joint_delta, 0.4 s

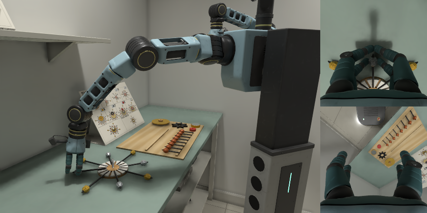R joints 113 10 -77 99 116 -102 5, 323 40 443, 0 0 -100, 0 100 0, 112, tips 19 -66 131, 19 66 131, -19 66 131, -19 -66 131. L joints 70 97 -135 57 -47 33 -58, 128 761 30, 0 18 -98, 100 0 0, 0, tips 18 7 128, 19 -6 127, -19 -17 131, -19 15 131. Torso joints 763. Base. Camera -693 732 464, 91 -35 -24, -36 -93 1

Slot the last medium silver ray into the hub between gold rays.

Ri500500500m500500500r500500500 L497477462494551471483509t500506502i500493503m500504499r500496499 B500500500
